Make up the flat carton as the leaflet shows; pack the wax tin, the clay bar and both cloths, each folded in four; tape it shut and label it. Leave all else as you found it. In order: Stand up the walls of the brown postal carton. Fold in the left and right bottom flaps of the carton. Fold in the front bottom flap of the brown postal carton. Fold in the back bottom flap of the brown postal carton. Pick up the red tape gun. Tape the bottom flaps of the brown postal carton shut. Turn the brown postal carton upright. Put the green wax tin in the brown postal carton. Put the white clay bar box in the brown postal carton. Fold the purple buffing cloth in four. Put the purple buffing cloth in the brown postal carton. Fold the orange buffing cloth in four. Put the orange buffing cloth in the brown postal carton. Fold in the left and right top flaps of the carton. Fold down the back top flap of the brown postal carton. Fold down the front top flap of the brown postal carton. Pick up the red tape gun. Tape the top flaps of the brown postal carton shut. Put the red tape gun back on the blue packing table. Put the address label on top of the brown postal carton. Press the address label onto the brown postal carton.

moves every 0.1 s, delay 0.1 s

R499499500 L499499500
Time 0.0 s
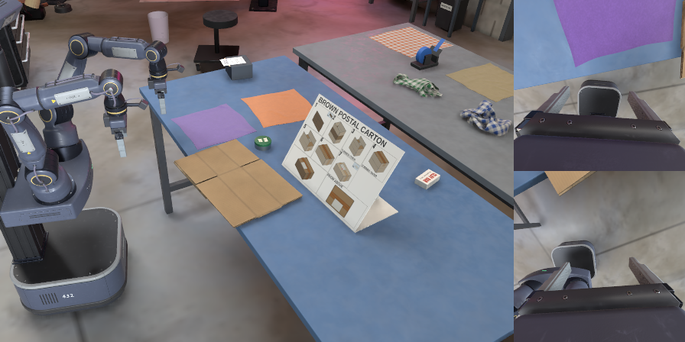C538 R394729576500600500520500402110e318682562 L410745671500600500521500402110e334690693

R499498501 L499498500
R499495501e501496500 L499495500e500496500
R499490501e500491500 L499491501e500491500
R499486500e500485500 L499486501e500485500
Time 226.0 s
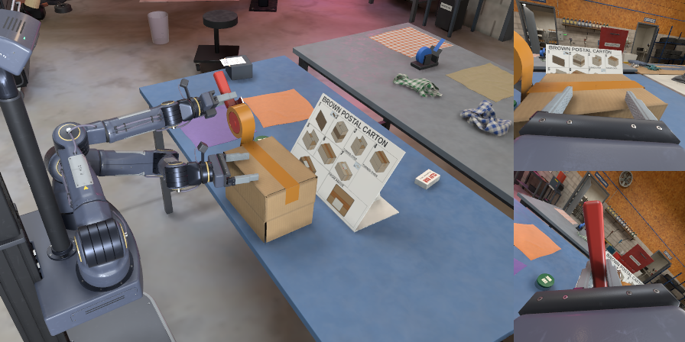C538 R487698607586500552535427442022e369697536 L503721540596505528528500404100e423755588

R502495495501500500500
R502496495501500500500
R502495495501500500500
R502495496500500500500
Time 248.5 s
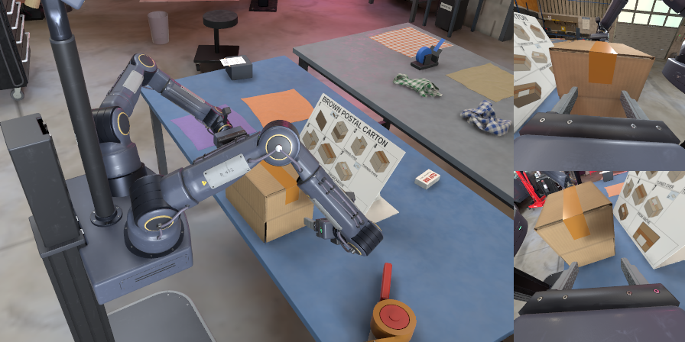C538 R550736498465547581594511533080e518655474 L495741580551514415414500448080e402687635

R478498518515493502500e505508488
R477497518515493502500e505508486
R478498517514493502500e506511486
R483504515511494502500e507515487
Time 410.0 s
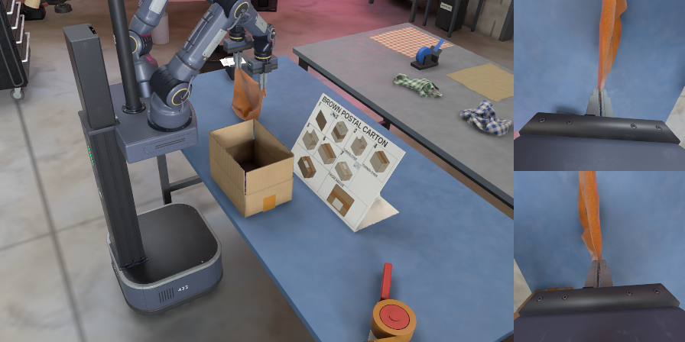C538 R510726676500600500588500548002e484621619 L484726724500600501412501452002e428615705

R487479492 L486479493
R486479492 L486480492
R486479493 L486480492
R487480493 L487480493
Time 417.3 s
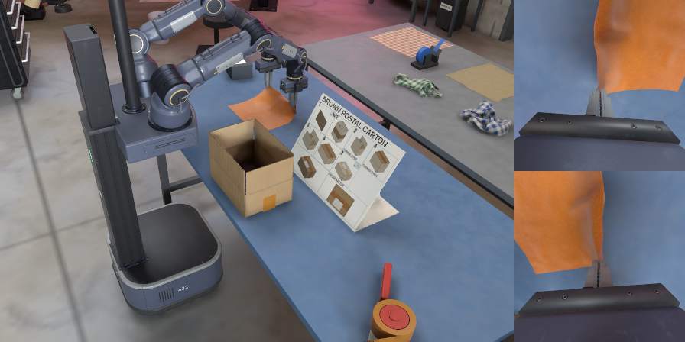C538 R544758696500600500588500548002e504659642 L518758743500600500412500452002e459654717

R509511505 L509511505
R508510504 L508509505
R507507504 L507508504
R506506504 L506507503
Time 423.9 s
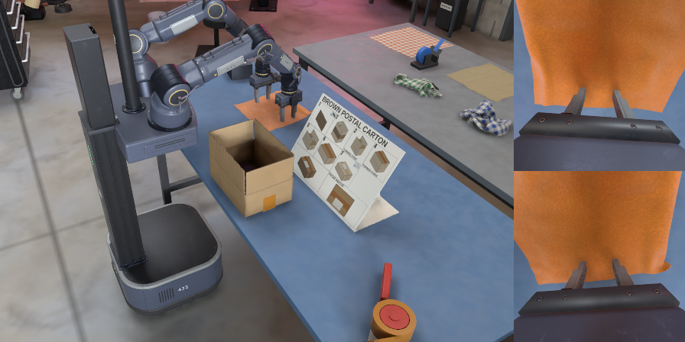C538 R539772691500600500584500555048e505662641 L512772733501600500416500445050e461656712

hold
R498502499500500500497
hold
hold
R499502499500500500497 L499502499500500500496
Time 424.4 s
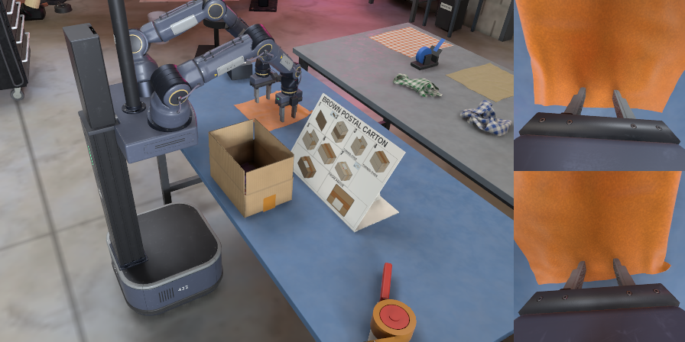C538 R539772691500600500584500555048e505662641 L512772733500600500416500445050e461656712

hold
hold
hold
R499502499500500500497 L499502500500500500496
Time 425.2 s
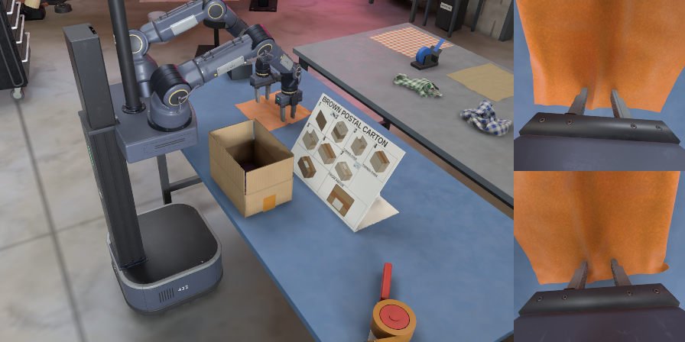C538 R539772691500600500583500555042e505662641 L512772733500600500416500445043e461656712

hold
hold
hold
R499502499500500500496 L499502499501500500496
hold
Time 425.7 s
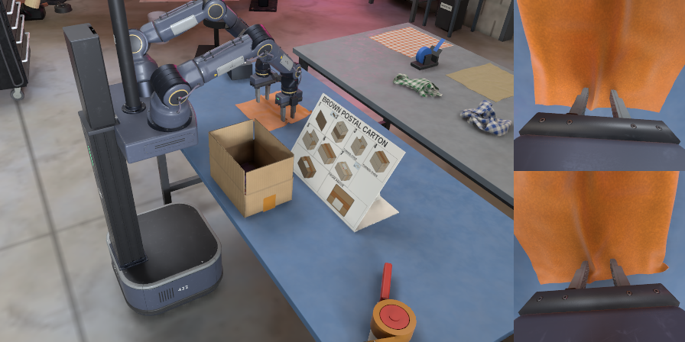C538 R539772691500600500583500555036e505663641 L512772733500600500416500445036e461656712

hold
hold
R499503499500500500496 L499502500500500499496
hold
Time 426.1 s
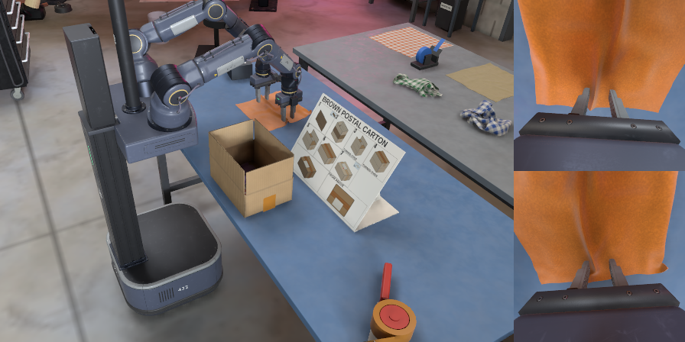C538 R539772691500600500583500555032e505662641 L512772733500600501416500445032e461656711

hold
L499502500500500500500
R499503499500500500497 L499502500500500500497
hold
hold
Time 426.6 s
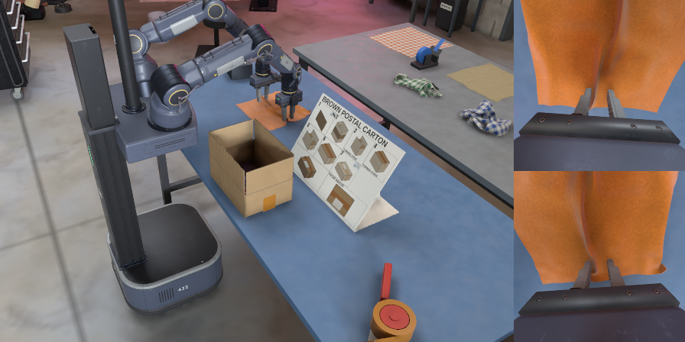C538 R539772691500600500583500555029e505663641 L512772733500600501416501445029e461656711

hold
R498503499500500500496 L499502500500500500496
hold
hold
hold
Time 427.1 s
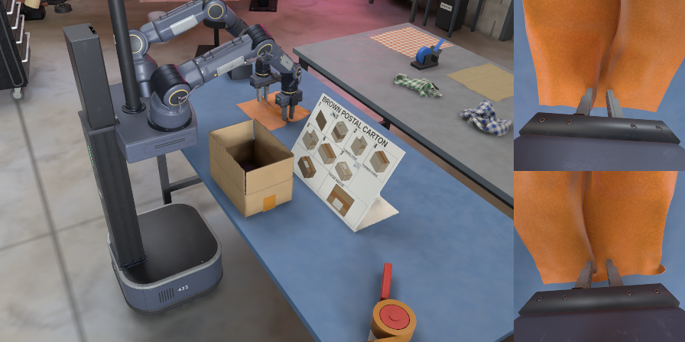C538 R539772691500600501583500555025e505662641 L512772733500600500416500445025e461656712

R499503499500500500496 L499502500500500500496
hold
hold
hold
R499503499500501500497 L499502500500500500497
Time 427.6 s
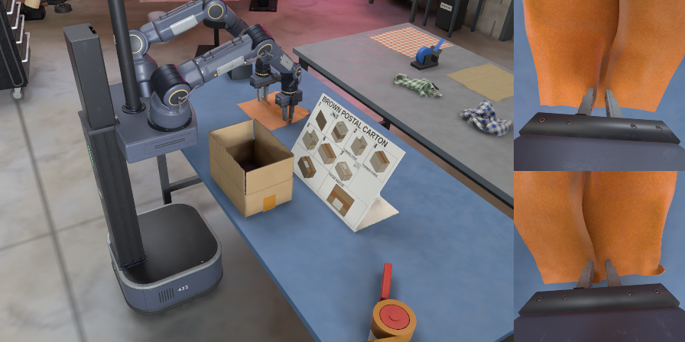C538 R539772691500600500583500555021e505662641 L512772733500600500416500445021e461656712

hold
hold
hold
R499503499500500500496 L499502500500500499496
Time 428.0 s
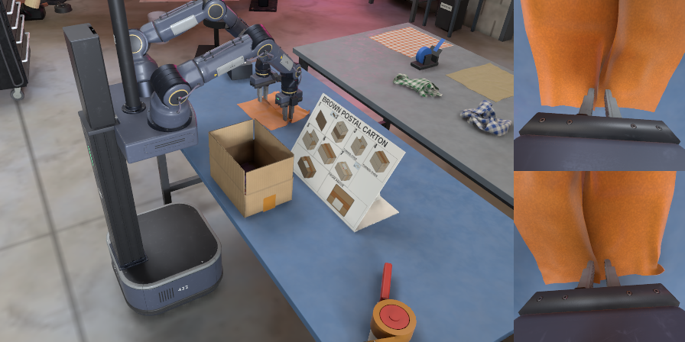C538 R539772691500600501584500555019e505662641 L512772733500600500416500445019e461656712

hold
hold
hold
R499503499500500500495 L498502499500500500495
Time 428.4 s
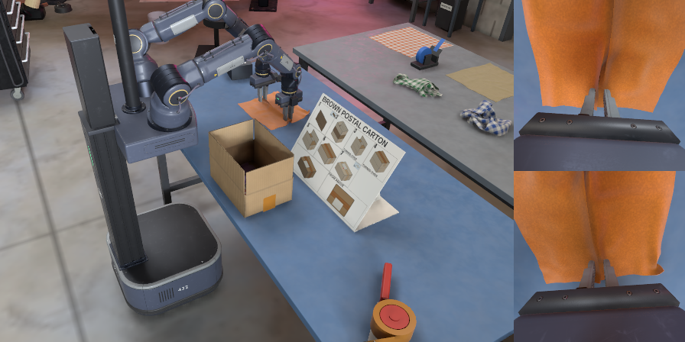C538 R539772691500600501584500555015e505662641 L512772733501600500416501445015e461656712

hold
R499503499500500500497 L498502499500500500497
hold
R499503499500500500497 L499502500500500500497
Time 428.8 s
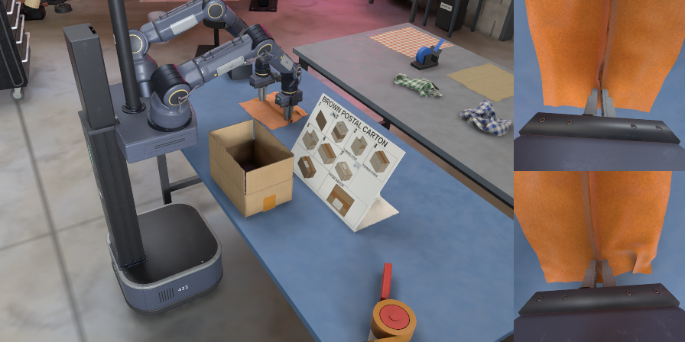C538 R539772691500600501584500555009e505662641 L512772733501600500416501445007e461656712

hold
R498503499499500500497
hold
hold
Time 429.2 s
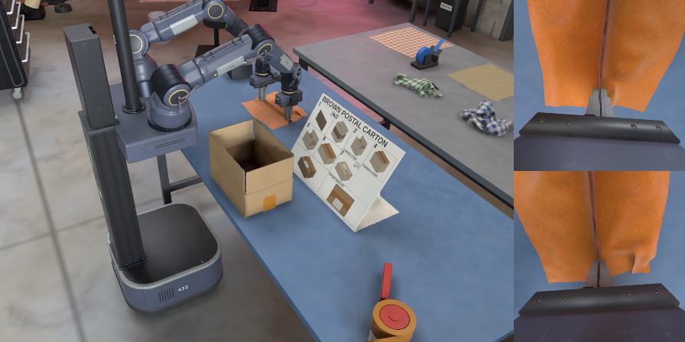C538 R539772691500600500584500555002e505662641 L512771733501600500416501445003e461656712

hold
hold
R499503498500500500505
hold
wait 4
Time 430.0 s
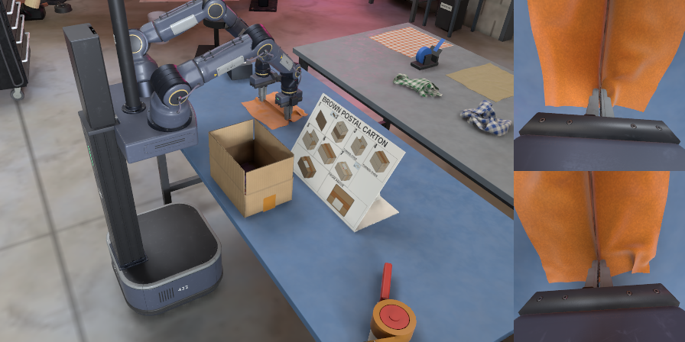C538 R539772691500600500584499555002e505662641 L512771733501600500416501445003e461656712

hold
R499497499 L498497500
R498492499 L498491500
R499487499 L499487499
R498484499 L499484499
R499482499 L499482500
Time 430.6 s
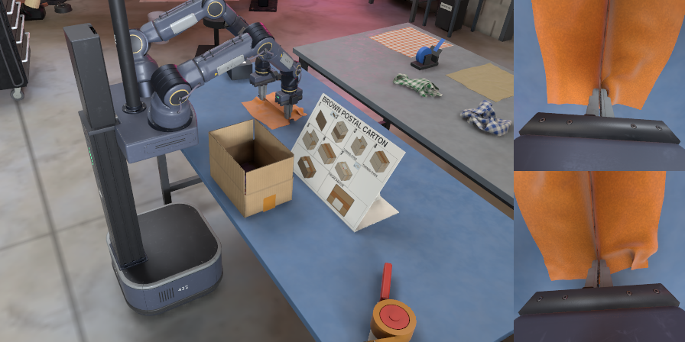C538 R539769691500600500584500555002e505660641 L512769733501600500416501445003e460654712

R499480500 L499480501
R499479499 L499479500
R500478499 L498479500
R500479499 L498479500
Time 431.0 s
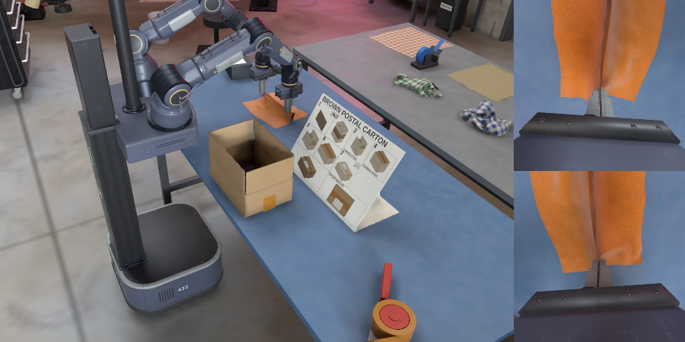C538 R539761691500600500584500555002e503655639 L512761733501600500416501445003e458648711

R500479499 L498479501
R499479499 L499479501
R499478499 L499478500
R499479498 L498479500
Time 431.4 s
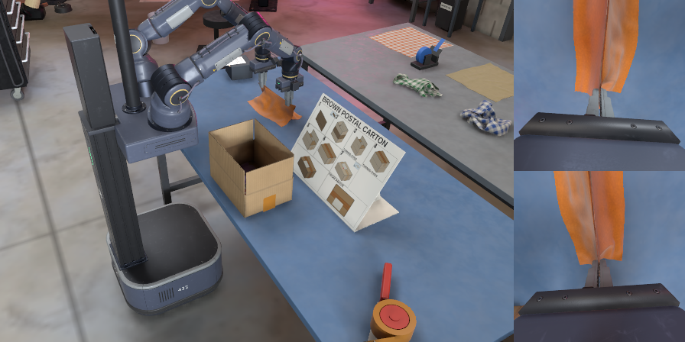C538 R539753691500600500584500555002e502650637 L512752733501600500416501445003e455643711

R500479499 L498479500
R500479499 L498480501
R500479499 L499479501
R500479498 L499479501
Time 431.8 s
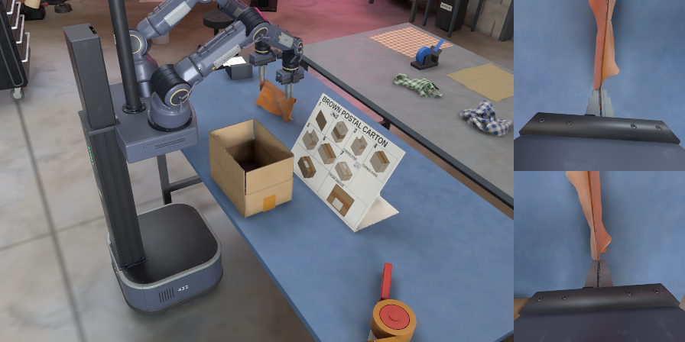C538 R539744691500600500584500555002e500645635 L511744733501600500416501445003e452638710

R500481498 L498480501
R500487498 L498487500
hold
L499500501501500501500
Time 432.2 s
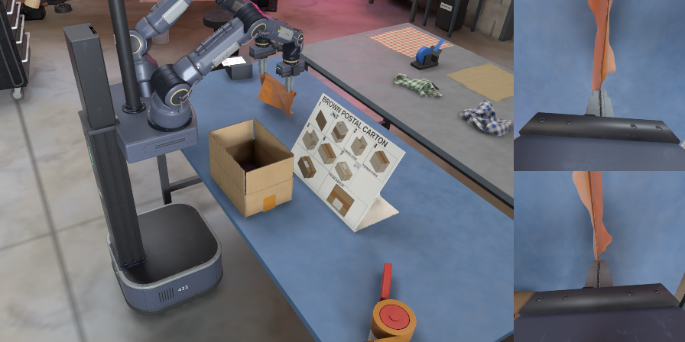C538 R539737691500600501584500555002e498642633 L511736733501600500416501445003e449634710

hold
hold
hold
hold
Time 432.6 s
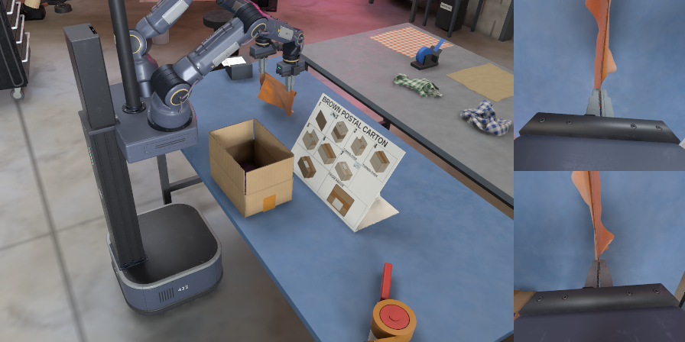C538 R539736691500600500584500555002e498642633 L511736733500600500416501445003e449635709

hold
hold
hold
hold
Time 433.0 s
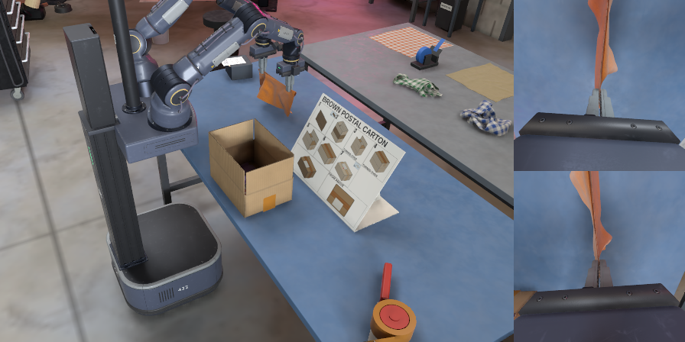C538 R539736691500600500584500555002e498642633 L511736733500600500416501445003e449635709

hold
hold
hold
hold
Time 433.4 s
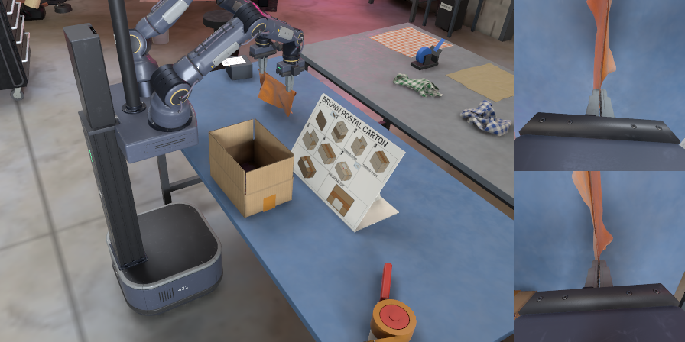C538 R539736691500600500584500555002e498642633 L511736733500600500416501445003e449635709

hold
hold
hold
hold
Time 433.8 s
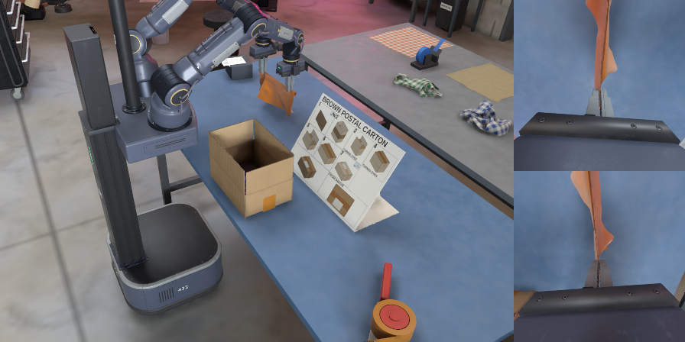C538 R539736691500600500584500555002e498642633 L511736733500600500416501445003e449635709

hold
hold
hold
hold
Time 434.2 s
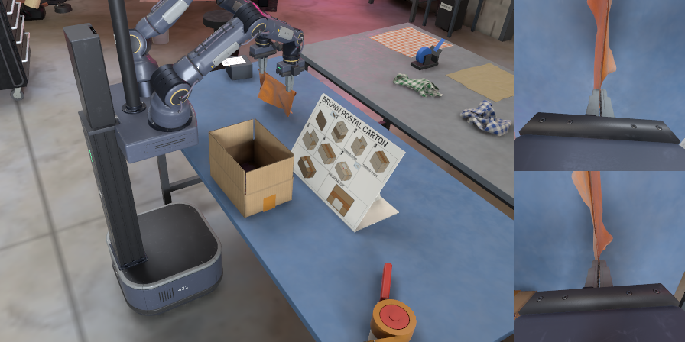C538 R539736691500600500584500555002e498642633 L511736733500600500416501445003e449635709

hold
hold
hold
hold
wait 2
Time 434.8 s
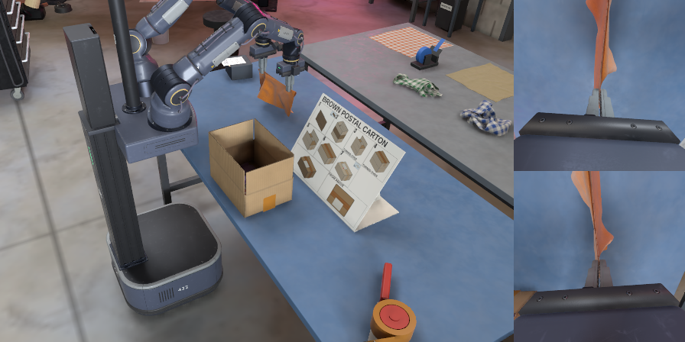C538 R539736691500600500584500555002e498642633 L511736733500600500416501445003e449635709

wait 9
R499500499 L499500500
R499500500 L499500499e503503496
R498500501 L500500498
R498500501
L500499499
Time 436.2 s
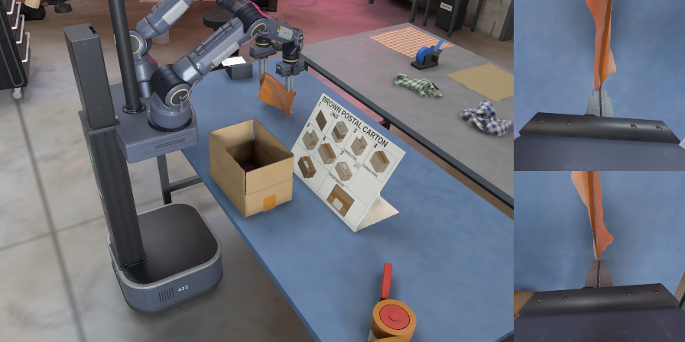C538 R539737691500600500584500555002e498642634 L512737732500600501416500445003e450635708

hold
hold
hold
hold
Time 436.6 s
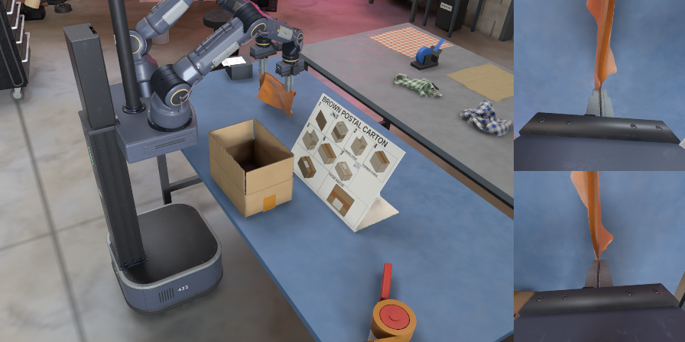C538 R538737691500600500584500555002e498642634 L512737732500600501416501445003e450635708

hold
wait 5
R497498499 L498498498
R490490494 L490490493
R486481491 L486481491
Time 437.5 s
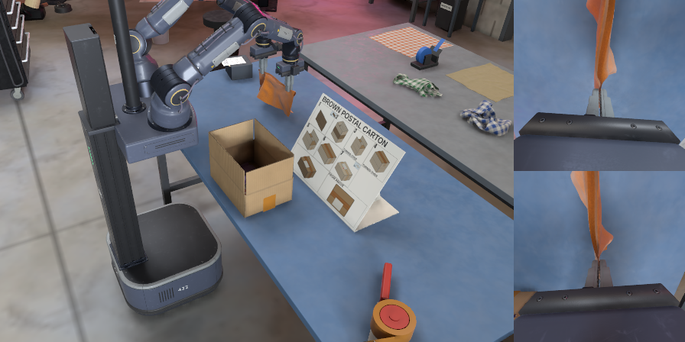C538 R538737691500600500584500555002e498642634 L512737732500600501416500445003e450635708

R503476502 L503477503
R521479515 L521480514
R506488505 L506487505
R481493488 L480492488
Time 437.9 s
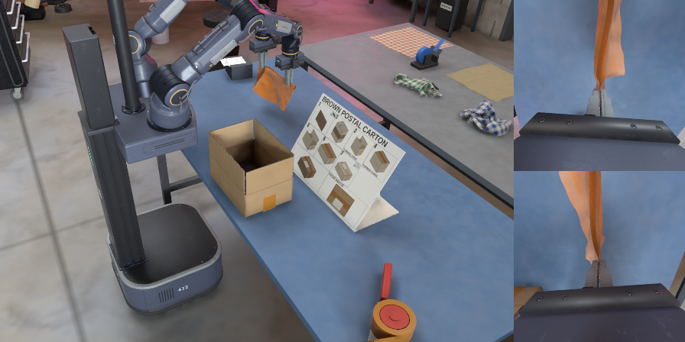C538 R540729692500600500584500555002e497640633 L513728733501600501416501445003e448633708

R490493493 L490493493
R516496511 L517496511
R509502506 L509502507e508509501
R482502491 L481503491e490487492
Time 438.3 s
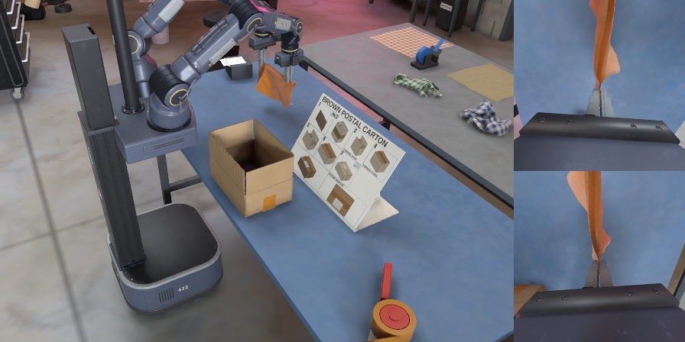C538 R539726692501600500584499555002e496639633 L513726732501600501416501445003e447632708

R476498497 L476499496
R493501514 L493501514
R516505503 L515504505
R523504481 L523504481
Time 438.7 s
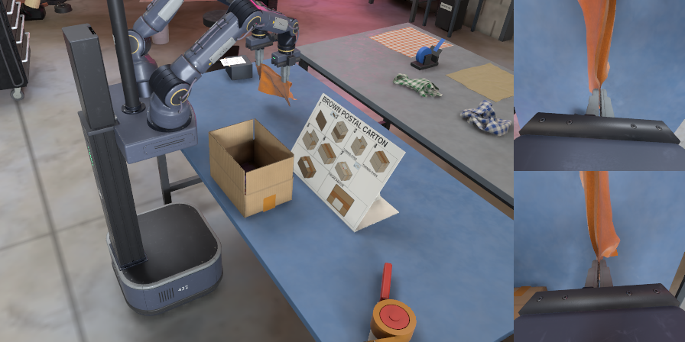C538 R534727693501600500584499555002e495637633 L508727733501600501416501445003e444629708

R506501490501500500500 L506501489
R485503517 L485503517
R485509518 L486509519
R501515498 L501516498
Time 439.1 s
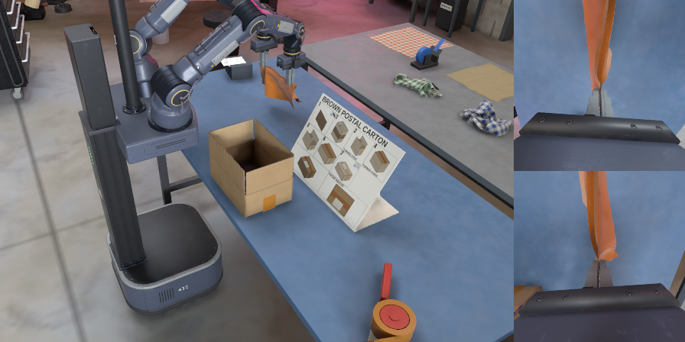C538 R538729692500600501584500555002e496639633 L511729733500600501416501445003e446631709

R508518487 L508518487
R504517492 L504516492
R499509499 L499509499
hold
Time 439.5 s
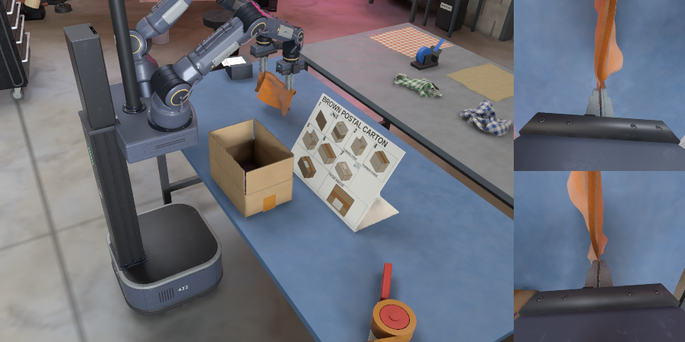C538 R539736691500600501584500555002e498641634 L512736732500600501416501445003e449634709

hold
hold
hold
hold
